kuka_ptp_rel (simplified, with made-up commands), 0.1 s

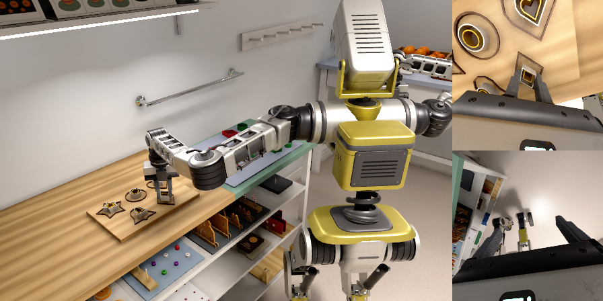R joints 113 61 -93 125 -71 98 -115, 336 -224 201, 0 0 -100, 0 -100 0, 110. L joints 98 136 -101 105 -97 86 -21, 94 605 42, 1 0 -100, 16 -99 0, 28. Torso joints 350. Base. Camera -902 410 722, 88 -2 -47, -3 -100 -3

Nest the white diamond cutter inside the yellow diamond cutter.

L: PTP_REL {A1 -0.01, A2 0.02, A3 -0.17, A4 -0.03, A5 -0.04, A6 -0.19, A7 -0.03}
L: GRIP(21.7)
